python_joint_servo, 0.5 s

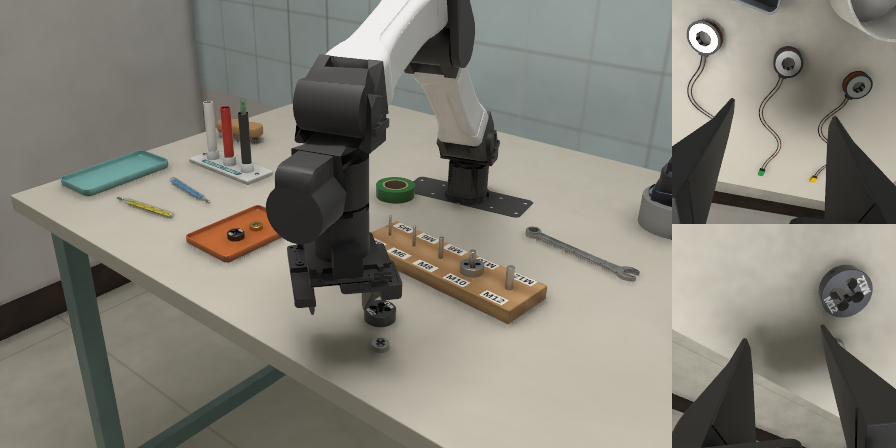R joints 7 44 61 74 90 -34, 480 -273 40, 0 1 -100, -65 76 1, 56. L joints 2 25 75 80 91 1, 397 294 115, -1 3 -100, 2 100 3, 75. Camera 1066 113 491, -75 -49 -45, -54 84 -2
right.servo_j([0.119, 0.776, 1.070, 1.296, 1.562, -0.588])
right.gripper.move(0.056)
left.servo_j([0.029, 0.438, 1.313, 1.401, 1.596, 0.010])
left.gripper.move(0.075)

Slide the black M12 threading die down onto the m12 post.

right.servo_j([0.207, 0.591, 1.352, 1.206, 1.569, -0.578])
